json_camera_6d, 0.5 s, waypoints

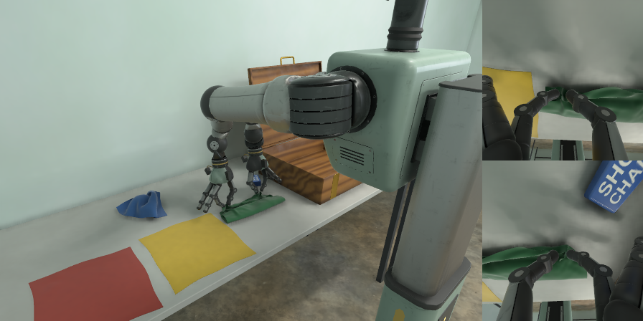R 74 117 1339, 11 96 25, 77 -24 59, 11, tips 0 -15 145, 23 103 129, 0 14 146, -23 102 130. L -60 162 1236, 12 96 25, 78 -24 58, 9, tips 0 15 145, 23 -102 130, 0 -13 147, -23 -102 129. Base. Camera 684, 2 -91 -41
{"right": {"position": [0.074, 0.117, 1.339], "rotation": [-0.632, -0.130, 0.764, 0.767, -0.244, 0.594], "gripper": 0.011, "thumb": [0.000, -0.015, 0.145], "index": [0.023, 0.103, 0.129], "middle": [0.000, 0.014, 0.146], "ring": [-0.023, 0.102, 0.130]}, "left": {"position": [-0.060, 0.162, 1.236], "rotation": [-0.618, -0.125, 0.776, 0.778, -0.242, 0.580], "gripper": 0.009, "thumb": [0.000, 0.015, 0.145], "index": [0.023, -0.102, 0.130], "middle": [0.000, -0.013, 0.147], "ring": [-0.023, -0.102, 0.129]}, "base": [0.000, 0.000, 0.000]}

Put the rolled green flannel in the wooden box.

{"right": {"position": [0.072, 0.092, 1.332], "rotation": [-0.643, -0.286, 0.710, 0.766, -0.244, 0.595], "gripper": 0.027, "thumb": [0.000, -0.024, 0.145], "index": [0.023, 0.103, 0.129], "middle": [0.000, 0.023, 0.146], "ring": [-0.023, 0.103, 0.129]}, "left": {"position": [-0.064, 0.140, 1.228], "rotation": [-0.634, -0.281, 0.721, 0.774, -0.246, 0.584], "gripper": 0.023, "thumb": [0.000, 0.023, 0.145], "index": [0.023, -0.102, 0.130], "middle": [0.000, -0.021, 0.147], "ring": [-0.023, -0.103, 0.129]}, "base": [0.000, 0.000, 0.000]}
